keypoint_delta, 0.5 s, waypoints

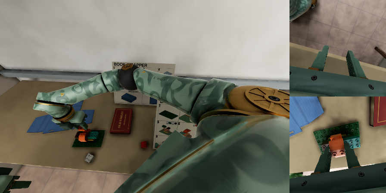R -323 475 209, 0 100 1, 100 0 1, 30. L -488 510 -10, 0 100 0, -100 0 -1, 42. Base. Head -41 49. Camera 594, 0 75 66, 100 0 0

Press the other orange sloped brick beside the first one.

R498518501510501500490501499 L500500500 B500500500
